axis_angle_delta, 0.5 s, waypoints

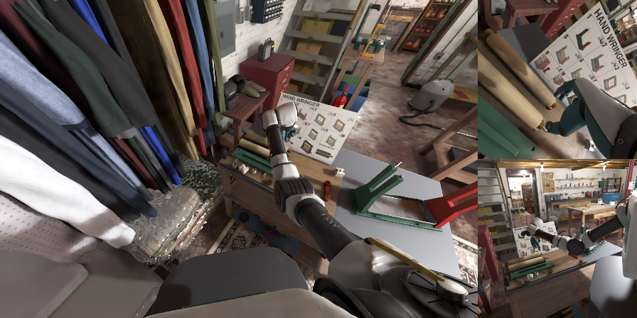R 626 -319 130, -20 -6 -98, 86 -49 -15, 56, tips 15 11 124, 24 82 126, 6 82 125, -10 40 66, -22 39 60. Base. Head -8 48. Camera 83 -14 686, 64 -9 -76, -14 -99 0

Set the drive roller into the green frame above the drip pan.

position: 0.0 0.0 -0.9; gripper: 5.6; index: 0.0 0.0 0.0; middle: 0.0 0.0 0.0; ring: 0.0 0.0 0.0; little: 0.1 0.0 0.0
base: 0.0 0.0 0.0
